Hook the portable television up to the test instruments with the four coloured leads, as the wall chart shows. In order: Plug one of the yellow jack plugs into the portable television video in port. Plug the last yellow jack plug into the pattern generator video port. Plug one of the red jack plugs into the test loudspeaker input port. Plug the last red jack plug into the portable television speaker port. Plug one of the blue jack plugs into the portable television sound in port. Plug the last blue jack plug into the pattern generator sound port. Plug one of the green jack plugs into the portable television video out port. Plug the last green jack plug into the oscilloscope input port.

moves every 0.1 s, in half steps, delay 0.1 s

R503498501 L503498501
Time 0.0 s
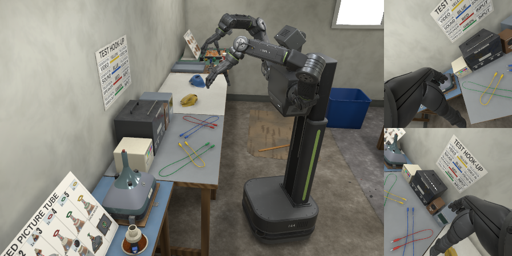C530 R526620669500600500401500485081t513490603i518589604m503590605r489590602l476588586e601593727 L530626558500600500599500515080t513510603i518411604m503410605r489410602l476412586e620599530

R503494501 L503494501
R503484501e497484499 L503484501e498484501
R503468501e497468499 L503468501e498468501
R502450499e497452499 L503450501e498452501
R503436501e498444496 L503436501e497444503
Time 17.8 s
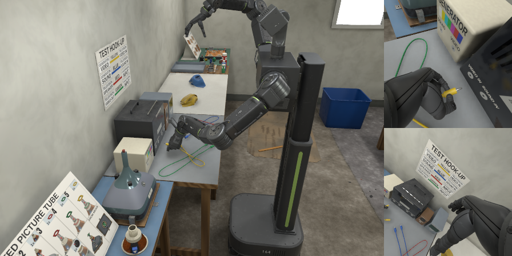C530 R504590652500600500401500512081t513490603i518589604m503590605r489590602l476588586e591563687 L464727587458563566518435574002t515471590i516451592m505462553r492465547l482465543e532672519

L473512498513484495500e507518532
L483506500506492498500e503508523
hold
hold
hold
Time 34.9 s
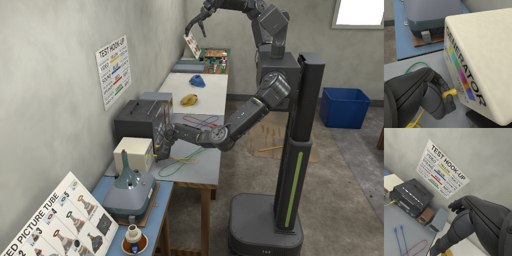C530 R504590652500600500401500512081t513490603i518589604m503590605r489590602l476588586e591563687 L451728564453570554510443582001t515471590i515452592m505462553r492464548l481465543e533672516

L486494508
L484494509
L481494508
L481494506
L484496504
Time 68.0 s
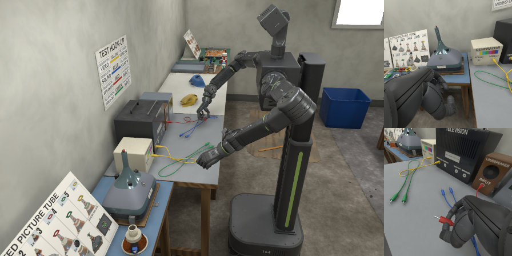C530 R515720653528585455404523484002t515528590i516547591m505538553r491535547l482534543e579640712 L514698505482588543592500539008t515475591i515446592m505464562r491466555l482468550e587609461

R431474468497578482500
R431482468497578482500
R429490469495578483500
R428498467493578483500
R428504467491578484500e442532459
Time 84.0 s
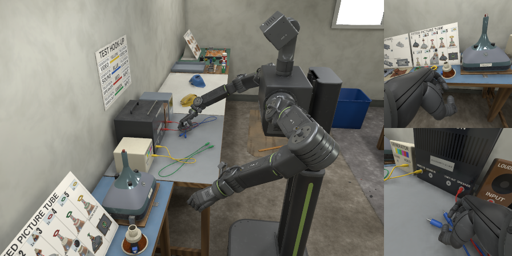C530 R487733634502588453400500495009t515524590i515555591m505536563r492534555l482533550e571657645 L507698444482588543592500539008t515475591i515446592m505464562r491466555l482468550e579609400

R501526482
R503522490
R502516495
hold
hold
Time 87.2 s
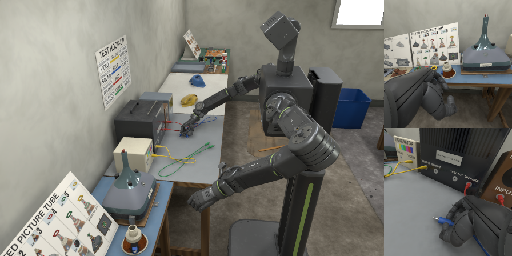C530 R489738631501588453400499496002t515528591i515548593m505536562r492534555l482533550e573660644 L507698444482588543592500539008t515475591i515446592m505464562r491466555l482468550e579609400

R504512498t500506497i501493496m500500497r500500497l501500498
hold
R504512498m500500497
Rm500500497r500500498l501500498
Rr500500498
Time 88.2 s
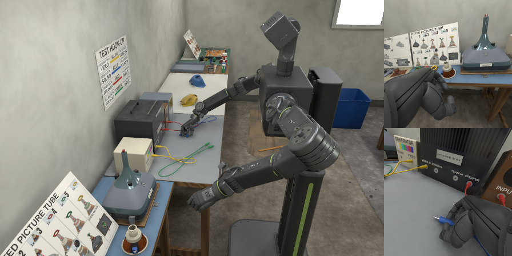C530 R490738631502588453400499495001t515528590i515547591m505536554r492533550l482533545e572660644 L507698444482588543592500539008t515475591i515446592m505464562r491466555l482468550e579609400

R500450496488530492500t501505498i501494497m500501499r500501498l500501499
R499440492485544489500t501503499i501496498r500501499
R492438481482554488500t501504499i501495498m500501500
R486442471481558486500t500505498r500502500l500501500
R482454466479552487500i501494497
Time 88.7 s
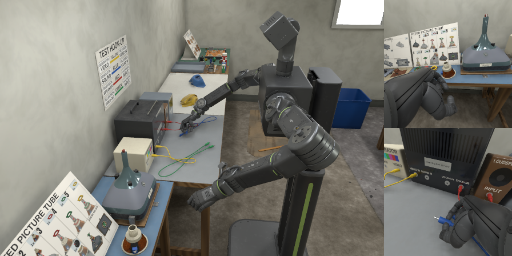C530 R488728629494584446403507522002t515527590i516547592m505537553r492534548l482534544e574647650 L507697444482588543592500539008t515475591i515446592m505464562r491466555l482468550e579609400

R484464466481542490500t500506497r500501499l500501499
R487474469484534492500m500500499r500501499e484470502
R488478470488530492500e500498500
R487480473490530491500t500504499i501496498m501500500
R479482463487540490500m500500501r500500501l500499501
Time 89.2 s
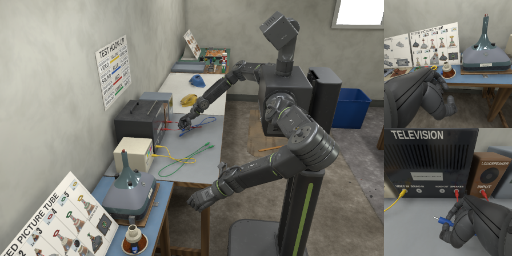C530 R484722622485579440413518546002t515527590i515547592m505538553r492536547l482535543e572641651 L507698444482588543592500539008t515475591i515446592m505464562r491466555l482468550e579608400

R470484447484554487500m500500502
R460490434479566485500t501504498i501495497
R455498428479572485500t501505498
R455512428477572486500t501506497i501494496m500500499r499500499
R460526428476572484500l501501499e442562448
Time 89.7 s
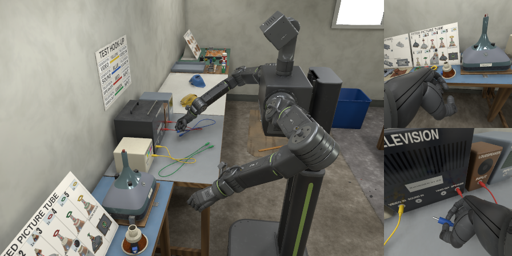C530 R477720610469573440440533572002t515527591i516547592m505538555r492536548l481534544e567650646 L507698444482588543592500539008t515475591i515446592m505464562r491466555l482468550e579608400

R462538433476572484500e438560439
R461542442477572481500m500500499
R462542455478568483500
R461538468479566485500
R463530483481556486500
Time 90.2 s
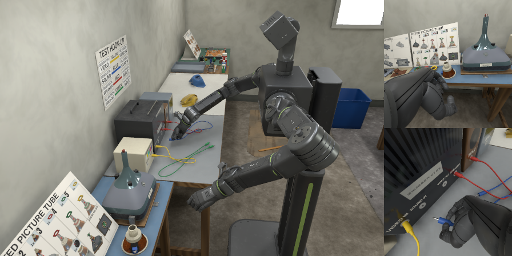C530 R467727599449569449485552584002t515527590i516547592m505538553r491536548l482535543e555662634 L507698444482588543592500539008t515475591i515446592m505464562r491466555l482468550e579608400

R465520493487542488500
R471512499491528493500
R479504502
R488500503t500505498i500494497r500500499
Rt500503499i500496498m500500501r501500500
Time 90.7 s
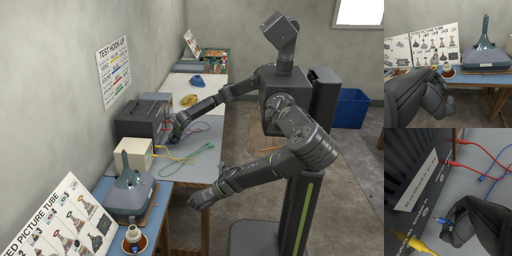C530 R461731598441568457509559580002t515527590i516547592m505538553r491536548l482535543e550665626 L507698444482588543592500539008t515475591i515446592m505464562r491466555l482468550e579608400

Rm500500502r500499501l500499501
Rm500500503r500499502l500499502
Rr500499502
Rr500500502
hold
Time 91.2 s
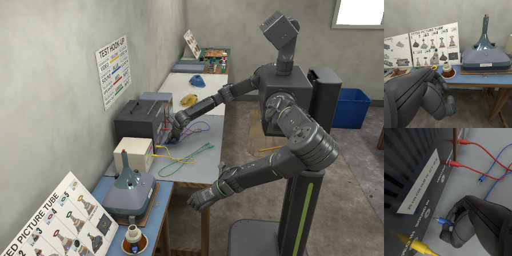C530 R460731598441568457509559580002t515527591i515547592m505537556r492535549l482534545e549665626 L507698444482588543592500539008t515475591i515446592m505464562r491466555l482468550e579608400

hold
hold
R502498504
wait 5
R501498502
R499496503502500499500
R495492504
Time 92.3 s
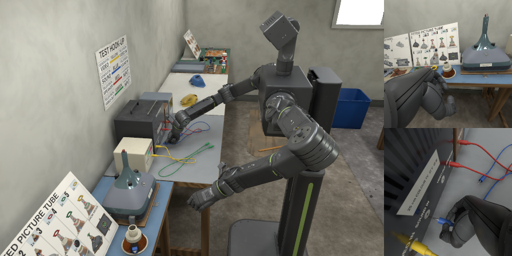C530 R460731598441568457509559581002t515527591i515547592m505537556r492535550l482534545e549665626 L507698444482588543592500539008t515475591i515446592m505464562r491466555l482468550e579608400

R493490505
R491490506502500499500
R491492506
R491494506502500499500
R491496504
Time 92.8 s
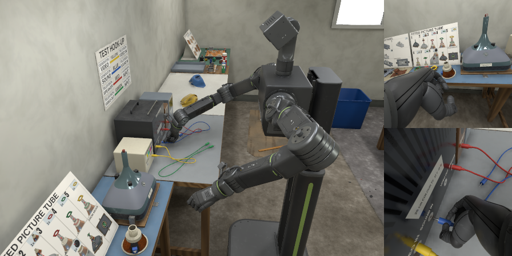C530 R458729599442569458510557581002t515527591i515547592m505537556r492535550l482534545e548664626 L507698444482588543592500539008t515475591i515446592m505464562r491466555l482468550e579608400

R492494501
R493494499
R494492500
R496492500
hold
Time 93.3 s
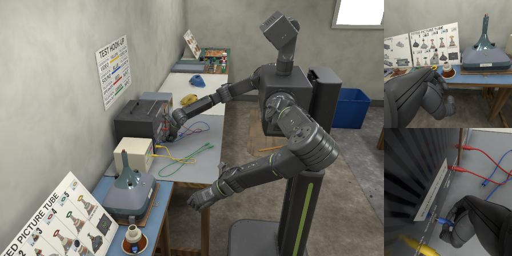C530 R456728599442570458510557581002t514527591i515547592m505537556r492535550l482534545e547664625 L507698444482588543592500539008t515475591i515446592m505464562r491466555l482468550e579608400

Ri501495498m500499501l500500501
Rt501505498
R500498500i501494497m500500499r500500499l501500500
Rt501506497i501493496r500500498l500500499
Rm500500498l500501498
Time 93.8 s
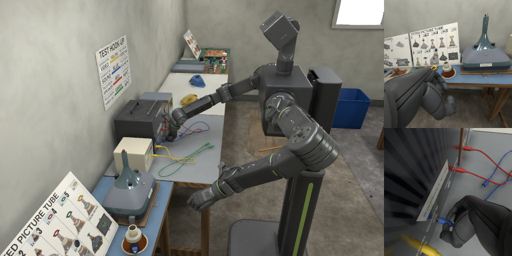C530 R456728599442570458510557581002t514528591i515547593m505537556r492535550l482534545e547663625 L507698444482588543592500539008t515475591i515446592m505464562r491466555l482468550e579608400

Rt501507497i502492496m500501498r500501498
Rt502513493i503486491m500500499r500500499
Rt503520488i505481486
R497498499t503522486i504479483
R493498499i504480484m500500499r500501499
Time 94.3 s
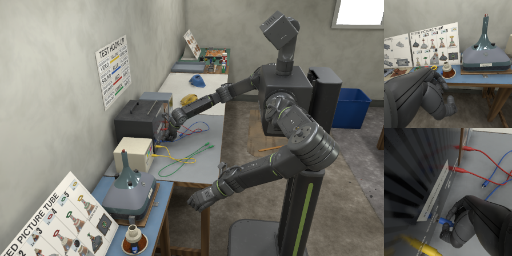C530 R456728599442570458510557581002t514528591i515547592m505537554r492535548l481535544e546663625 L507698444482588543592500539008t515475591i515446592m505464562r491466555l482468550e579608400

R488498498t503521487i505480485l500500499
R486496497t504522486i505479484m500501499e485494489
R483496496i505478483e483492490
R483496496t504523485
R481496495
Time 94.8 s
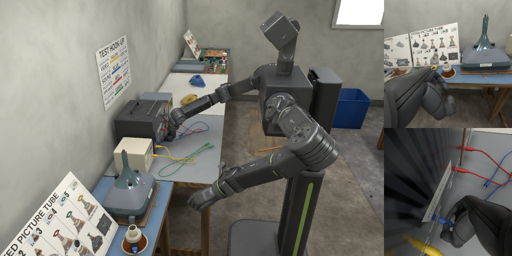C530 R454728599442570458510557582002t513528591i515548593m505538553r492536547l481535543e544663623 L507698444482588543592500539008t515475591i515446592m505464562r491466555l482468550e579609400

R480496498
R485496500
R492496501
R496498502
hold
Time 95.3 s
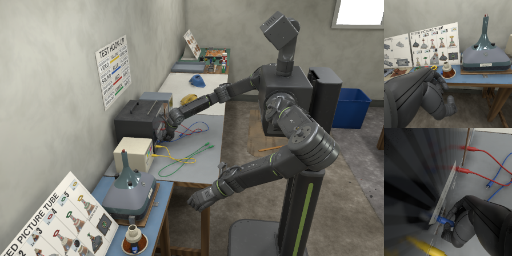C530 R452728599442570458510557581001t512529591i515548594m505538553r492536547l481535543e543663622 L507698444482588543592500539008t515475591i515446592m505464562r491466555l482468550e579609400

hold
R502498499t505520487i505478483
R506498500t504516491i504482487
R508498499t504513493i504484490
R511498500t504511494i503486491
R510498498t503509495i503488492
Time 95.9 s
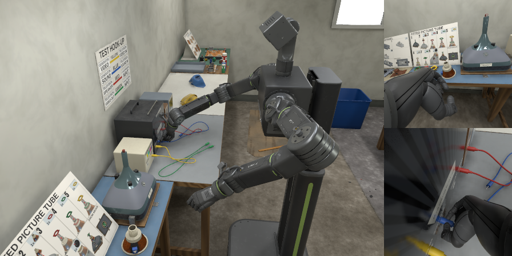C530 R453728599442570458510557581001t513529591i515548594m505538553r492536547l481535543e544663623 L506698444482588543592500539008t515475591i515446592m505464562r491466555l482468550e579608400

Rt502509496i502489494
Rt501508496i502490494
Rt501507496
Ri502491495
Rt501507497
R506496500t500506497i501493495l500500501
R507494501t500502498i500498497m500499504r500499503
R507494501t500498499i500504498m500500506r500497505l501499504
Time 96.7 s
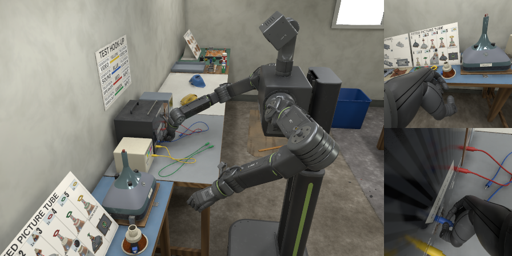C530 R453728599442570458510557582002t515528591i515548593m505538554r492536548l481535543e545663623 L506698444482588543592500539008t515475591i515446592m505464562r491466555l482468550e579608400

Rt500496499i500506498m500498507r500498504l501498506
Ri499506499m500499505
Rm500499504r500500502
Ri500501500
Rr500500502l500500501
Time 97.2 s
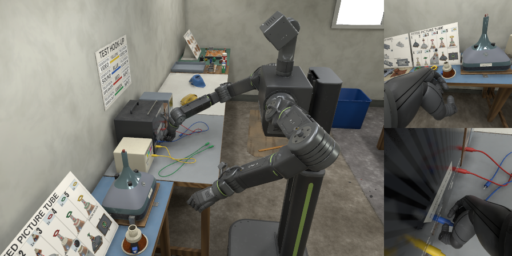C530 R454727599442570458510557582008t515525590i514555592m505536562r492534553l482533549e545663624 L507698444482588543592500539008t515475591i515446592m505464562r491466555l482468550e579608400

R503498501r500500502
R506494504
R512490508r500500502
R519478514503496501500
R528468521505488502500
R538458534513476505500
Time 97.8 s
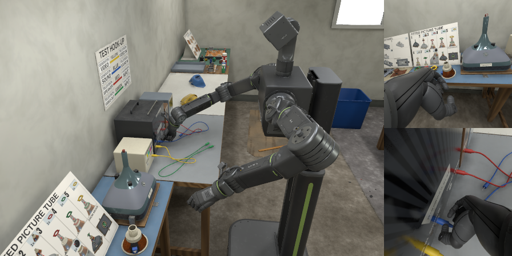C530 R455726600442570458509557582008t515524590i515554591m505536562r492534555l482533550e546662626 L507698444482588543592500539008t515475591i515446592m505464562r491466555l482468550e579608400

R546454550518464508500
R551458566525452509500
R554466579531442511500
R558478589533436512500e572448570
R558490595535434512500
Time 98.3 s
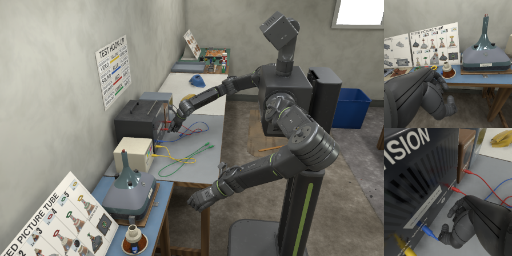C530 R464718610449573454485545588008t515524590i515554591m505536562r492534556l482533550e557656639 L507698444482588543592500539008t515475591i515446592m505464562r491466555l482468550e579608400

R559504597535434512500
R558518595536434513500
R557532591536434513500
R555542588536434513500
R550548579533440512500
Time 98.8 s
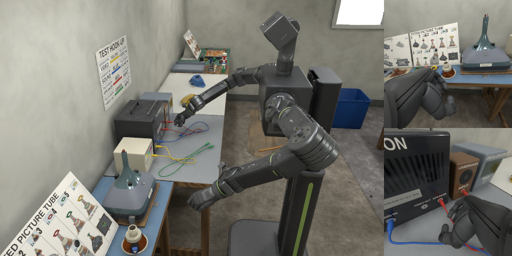C530 R476719629465581454441519579008t515524590i515554591m505536562r492534556l482533550e571647649 L507698444482588543592500539008t515475591i515446592m505464562r491466555l482468550e579608400

R543546569528446510500
R534538551521460509500
R523526534516472507500
R514514518
hold
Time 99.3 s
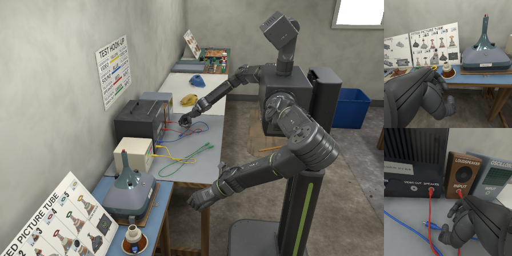C530 R485728643474588459416501555008t515524590i515554591m505536562r492534556l482533550e575645651 L507698444482588543592500539008t515475591i515446592m505464562r491466555l482468550e579609400

hold
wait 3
R501500497
hold
R501498497
hold
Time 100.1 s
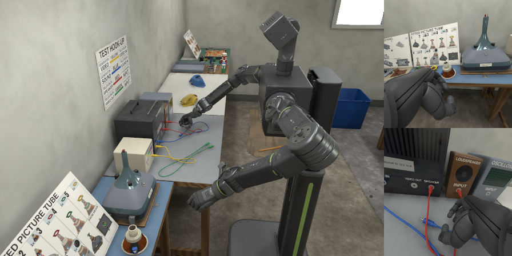C530 R485729644475588460415500553008t515524590i515554591m505536562r492534556l482533550e575645651 L507698444482588543592500539008t515475591i515446592m505464562r491466555l482468550e579609400

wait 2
R498504494500498500500
R495512489
R491522484500496500500
R491528482
R491534484
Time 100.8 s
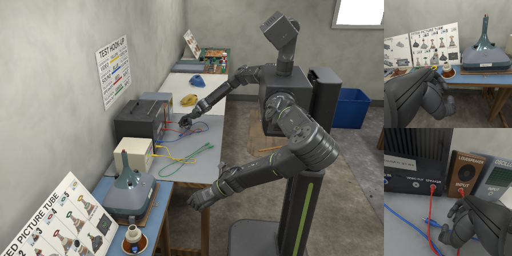C530 R484731642476588460415500552008t515524590i515554591m505536562r492534556l482533550e574647650 L507698444482588543592500539008t515475591i515446592m505464562r491466555l482468550e579609400

R495534487
R495530487
R492522486
R489512479
R486506477
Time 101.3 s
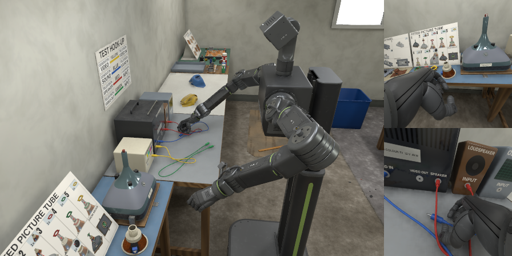C530 R482738639476588459414500551008t515524590i515554591m505536562r492534556l482533550e571653647 L507698444482588543592500539008t515475591i515446592m505464562r491466555l482468550e579608400

R489502479l501500500
R493500483
R496500491
hold
Rl500499500
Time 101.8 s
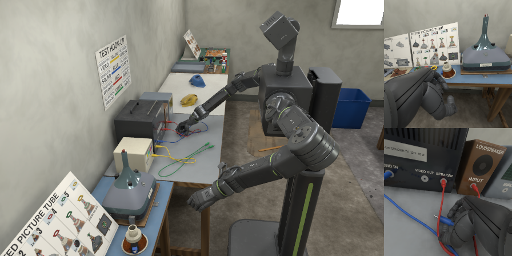C530 R480738635476588459414500551008t515524590i515554591m505536562r492534556l482533550e570654646 L507698444482588543592500539008t515475591i515446592m505464562r491466555l482468550e579609400

hold
hold
Rt500505500i500495500
hold
Ri500495500l500501500
Ri501495500
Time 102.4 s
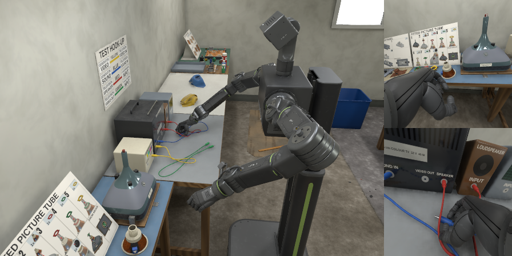C530 R480738635476588459414500551004t515527590i515551592m505536562r492534556l482532550e570655646 L507698444482588543592500539008t515475591i515446592m505464562r491466555l482468550e579609400

Rt500498499i501498499
Rt500502498i501495497m500500498r500500498l500500499
Rt500505497i501493496m500500497l500500498
Rr500500497l501500498
R502502499i501495498m500500497l501500498
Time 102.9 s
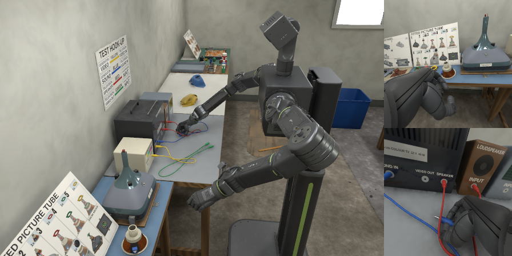C530 R480738635476588459414500551002t515527590i516548591m505536561r492534554l482533549e570655646 L507698444482588543592500539008t515475591i515446592m505464562r491466555l482468550e579609400

R502506499t501506498m500500497r500500498l501500498
R502508499i501495498r500500498
Rm500500497r500500498l500500498
hold
Rm500500497r500500498l500500498
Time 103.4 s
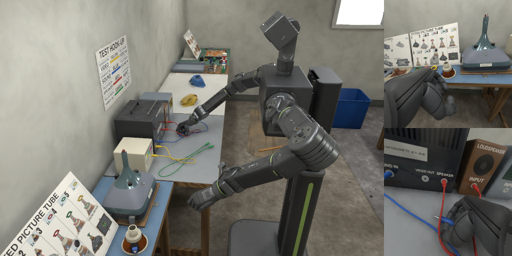C530 R480739635476588460414500551001t515528590i516548591m506536556r492534551l482533546e569655645 L507698444482588543592500539008t515475591i515446592m505464562r491466555l482468550e579609400

hold
hold
R506504504m500501499r500501498l500501498
R508504510
R515502520
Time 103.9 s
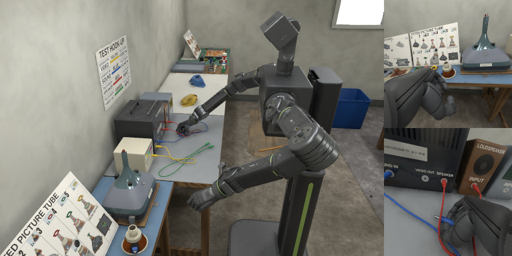C530 R480739635476588459414500551002t515528590i516548591m506537553r492534549l482534544e569655645 L507698444482588543592500539008t515475591i515446592m505464562r491466555l482468550e579609400

R520500528
R523492534r499501499l500501499
R522482532497502499500
R515462520495506498500
R507442501490512496500
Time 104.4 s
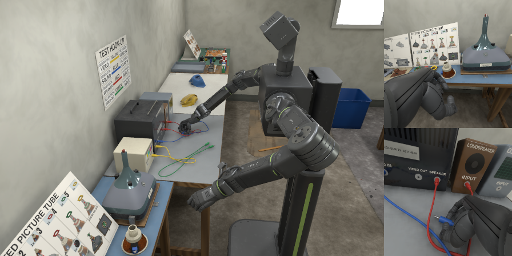C530 R484736641476588459415501552002t515528590i516548591m506537553r491535547l482535543e572650648 L507698444482588543592500539008t515475591i515446592m505464562r491466555l482468550e579609400

R498430473482520492500e510454520
R493424447477526490500e509462516
R485428415471532488500e499478507
R480434394471534488500
R476442378469534487500
